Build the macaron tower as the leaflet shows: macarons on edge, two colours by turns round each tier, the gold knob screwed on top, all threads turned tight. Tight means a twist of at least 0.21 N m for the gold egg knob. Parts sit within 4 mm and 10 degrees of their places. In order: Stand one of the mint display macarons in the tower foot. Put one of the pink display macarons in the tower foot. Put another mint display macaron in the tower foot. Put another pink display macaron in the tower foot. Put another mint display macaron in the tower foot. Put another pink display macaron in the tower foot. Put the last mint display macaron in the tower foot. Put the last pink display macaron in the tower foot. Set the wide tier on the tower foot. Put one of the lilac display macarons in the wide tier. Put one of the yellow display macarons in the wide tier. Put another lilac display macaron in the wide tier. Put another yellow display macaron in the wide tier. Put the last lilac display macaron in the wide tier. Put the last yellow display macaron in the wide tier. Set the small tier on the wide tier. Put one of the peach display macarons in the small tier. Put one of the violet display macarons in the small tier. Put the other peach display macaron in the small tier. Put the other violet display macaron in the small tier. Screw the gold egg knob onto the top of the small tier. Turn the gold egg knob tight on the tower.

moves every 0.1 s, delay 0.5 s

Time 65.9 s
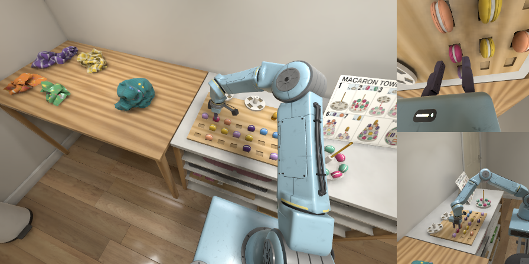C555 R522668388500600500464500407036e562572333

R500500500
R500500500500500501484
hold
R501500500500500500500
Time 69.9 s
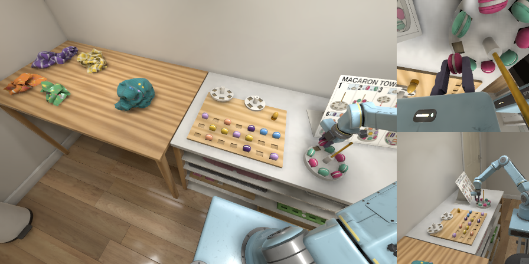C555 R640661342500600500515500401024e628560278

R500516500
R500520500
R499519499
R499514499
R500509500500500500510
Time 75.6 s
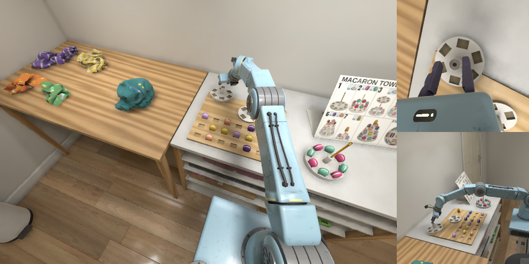C555 R541658446478584549596510526040e552595342

R493523497
R494525495
R496520496
R497511497
R499505499
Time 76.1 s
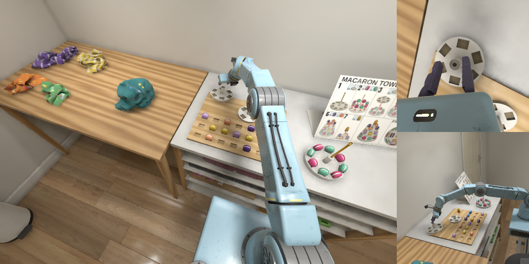C555 R540660446478584549596510526040e551596342

hold
R500501500
R500500500500500500460
hold
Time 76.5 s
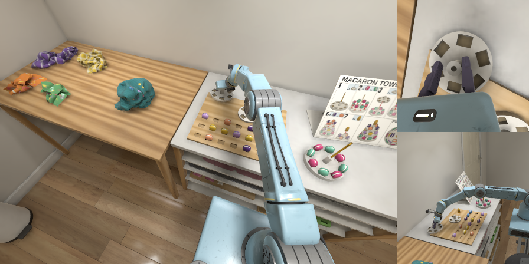C555 R538669445478584549596510526040e550598342

R500500500
hold
hold
hold
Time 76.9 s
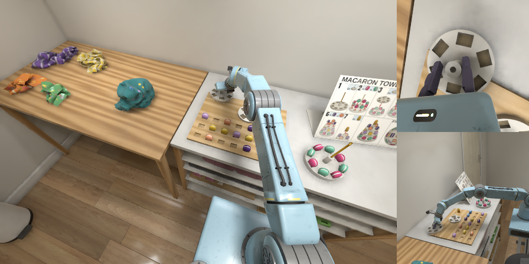C555 R538670444478584549596510526040e550599343

hold
hold
R500490500
R501480498
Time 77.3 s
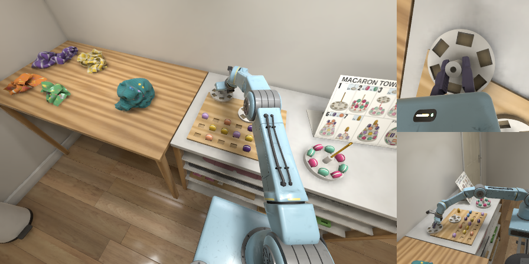C555 R538670444478584549596510526023e550599343

R508473488500501500500
R515472477500502500500
R521473469500503500500
R524479463500505499500
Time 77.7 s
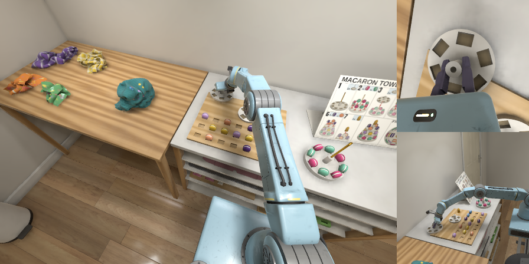C555 R538669444478584549596510526023e550598342

R527483460501506499500
R531482455502508499500
R534483451501510500500
R536483448501512499500
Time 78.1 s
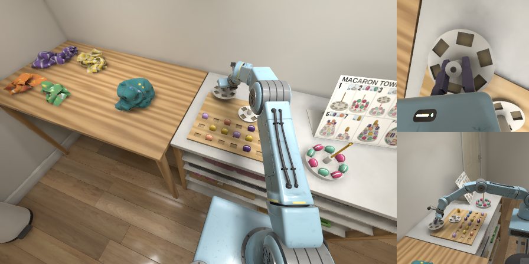C555 R542658438479584550597510524023e554578337

R536483447502512499500
R536484447502512499500
R538484447502512499500
R537484446501512498500
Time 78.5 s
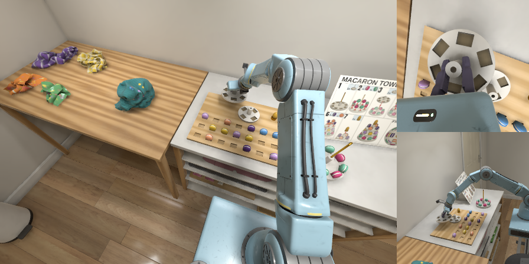C555 R554650419486583554599508514023e562557324

R537484446501512498500
R537484447502512498500e512476459
R538483446502512498500e512478457
R536483447501512499500
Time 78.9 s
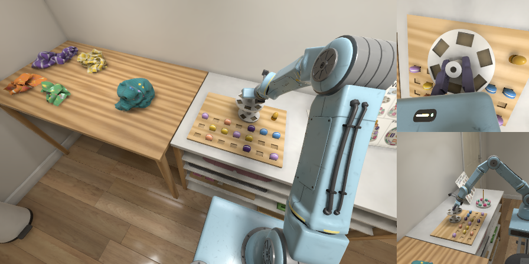C555 R570643396498581558600506496023e571541307

R538484447501512499500
R537485448501512498500
R536485449501511498500
R531487457501508499500
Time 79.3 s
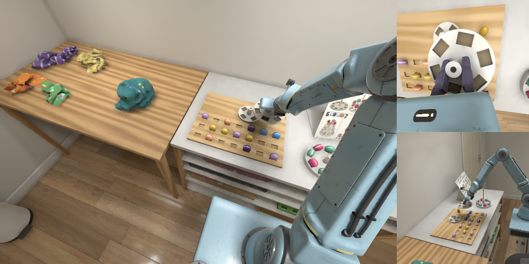C555 R586636372511579560598503478023e577530289

R527490466501506499500
R523492472500504499500
R522492474500503500500
R524493476500502500500
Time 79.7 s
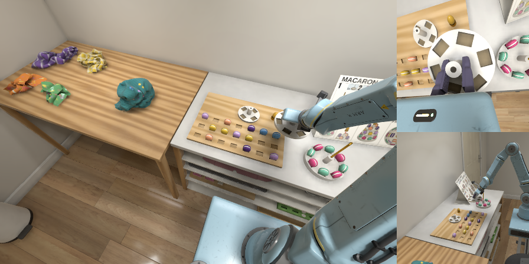C555 R602629349524578558592501461023e579523270

R525494479
R521497487500501500500
R516500495
R509501500
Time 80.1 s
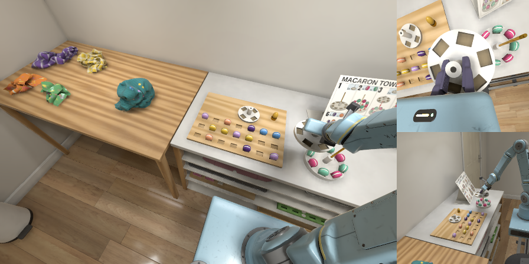C555 R613625333529577556589500454023e579520257

R504500500
hold
hold
hold
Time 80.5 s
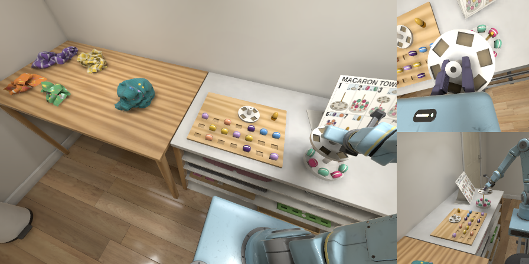C555 R623623326530577556588500452023e584521251

hold
hold
R505500501
R512500502
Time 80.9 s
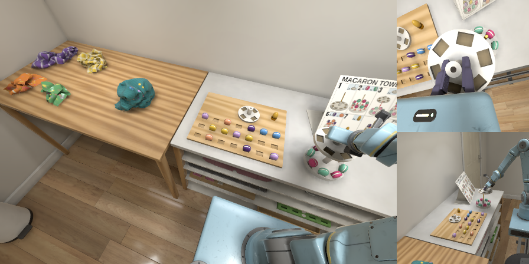C555 R625623326531577556588500452023e584521251

R522500504
R530500505
R534500506500500501500
R532500506
R524500504
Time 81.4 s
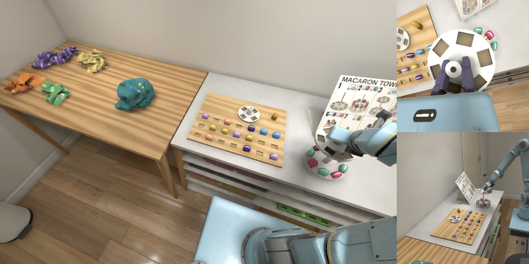C555 R627623326531577556588500452023e586521251

R514501502
R507503501
R504505501
R502506500
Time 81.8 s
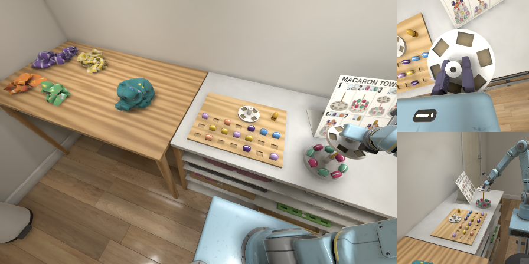C555 R641623329530578556588501452023e596526251

R500506500
R499506500
R499506500
hold
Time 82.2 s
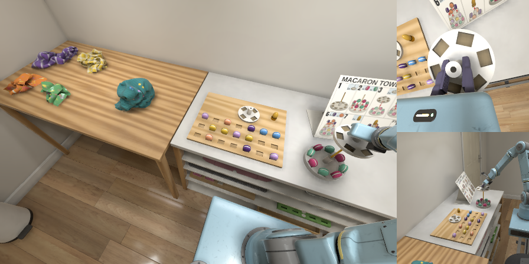C555 R645625329530577556588501452023e600527251

hold
hold
R500504500
R500509500
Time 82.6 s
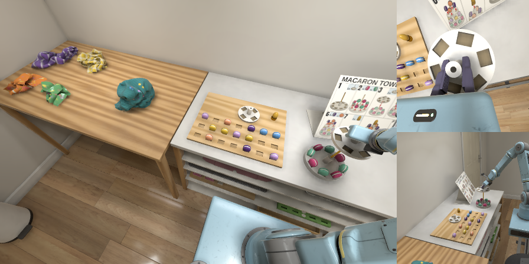C555 R645627329530577556588501452023e601529252

R500516500
R500521500
R500525500
R499527500
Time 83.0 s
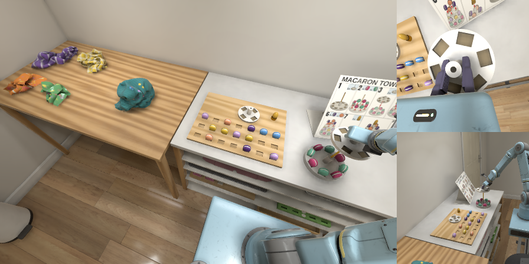C555 R645628329530577556588500452023e602529253

R499527500e521516507
R499526499e521517506
R500525499e519517506
R500522500e516516507
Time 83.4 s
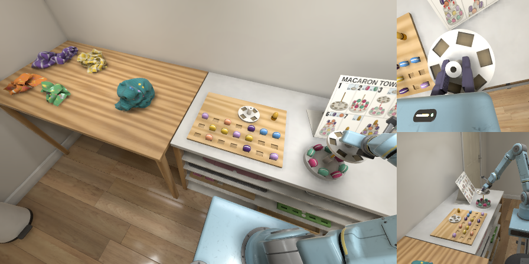C555 R646637329530577556588500452023e608533256

R499518500e513514506
R499514500
R500510500
R500506500500500500515
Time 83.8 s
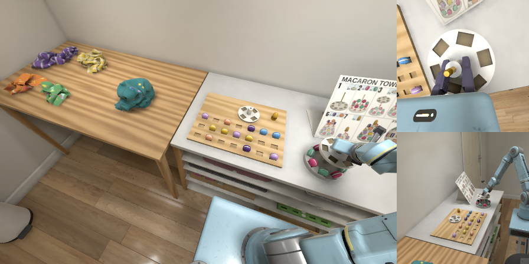C555 R645649329530577556588500452023e617541259

hold
hold
hold
hold
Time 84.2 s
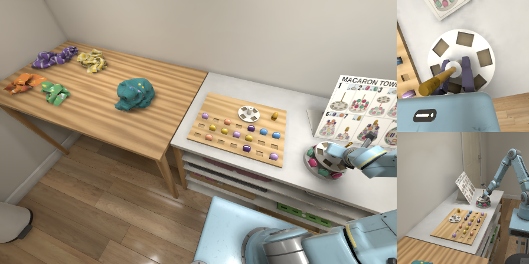C555 R645656329530577556588500452023e622545261

R502500499
R503500498
R503500498
hold
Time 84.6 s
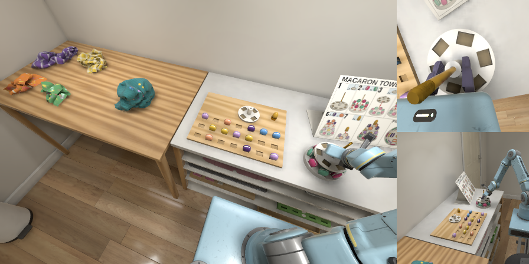C555 R646656329530577556588500452038e622546261

hold
hold
R496495493
R492489484500499500497
R485480471499497501500
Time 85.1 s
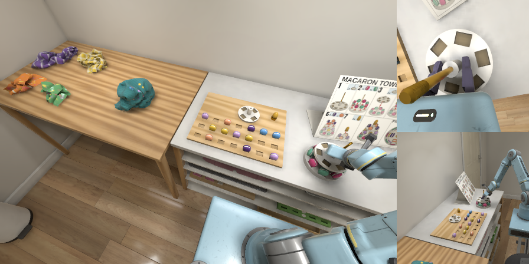C555 R647656328530577556588500452038e623546260

R478475463497493502500
R468478468493483502500
R461486481490473503500
R459497498487467503500
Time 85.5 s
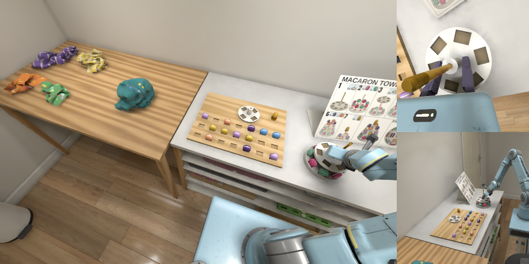C555 R645654325530577556588500452038e621544257

R460504510485465502500
R461509519485464500500
R463510521485463498500e501505539
R465511521486464496500
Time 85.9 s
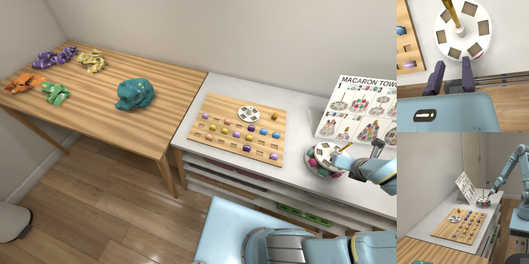C555 R632645313514583554597500475035e612535242

R467510520487465494500
R467510520488464492500
R467510521489464491500
R467511522491466490500e480506547
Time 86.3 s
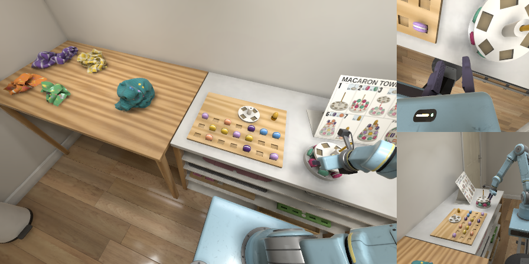C555 R615648319490593534596500529035e611535254

R467513522493468489500e477508546
R471517520495477491500e479510542
R476520517497487495500
R487518510499494498500
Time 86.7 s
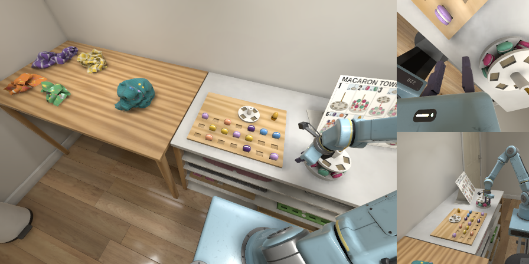C555 R600653328489599510567500574035e606537274

R495514503
R499507500
hold
hold
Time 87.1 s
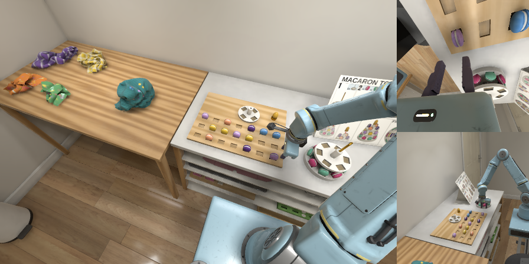C555 R588660337499600500537500593035e598541292

hold
hold
R501507501
R501514501
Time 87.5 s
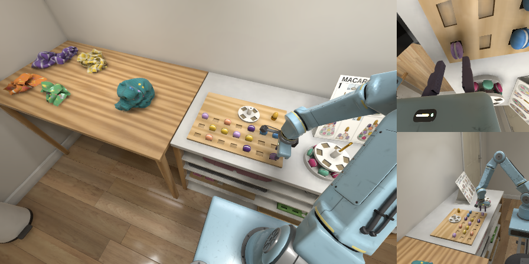C555 R586664338500600500535500594035e597543296

R500519500
R499520499
R499516499
R499510499
R500504498
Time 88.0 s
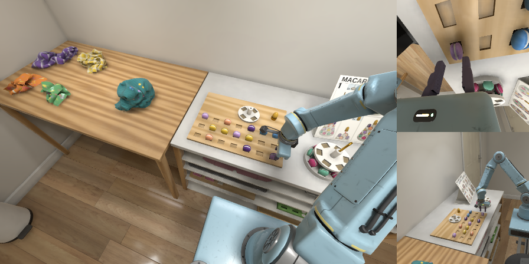C555 R587667338500600500536500593035e597545298

hold
R500500500
R500500500500500500485
hold
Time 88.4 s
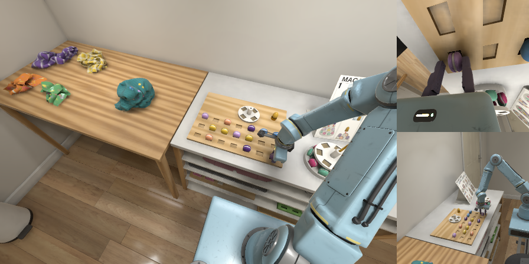C555 R586674338500600500536500593035e596549304

hold
hold
hold
R500500500500500500494
